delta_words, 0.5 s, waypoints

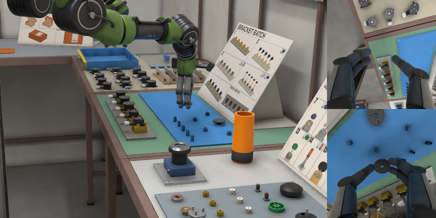R 77 442 1602, 1 100 -1, -25 0 -97, 30, tips 0 -24 145, 12 24 146, -12 23 146. L -164 321 1934, 0 100 0, 100 0 -8, 46, tips 0 32 145, 12 -31 147, -12 -32 147. Base. Camera 1311, 0 28 96, 100 -2 0

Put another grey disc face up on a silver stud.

R left 135 up 30 near 31 ccw 53 close 15t500507498i500494498m500493498 L right 0 open 1t500501500i500500500m500500500 B500500500
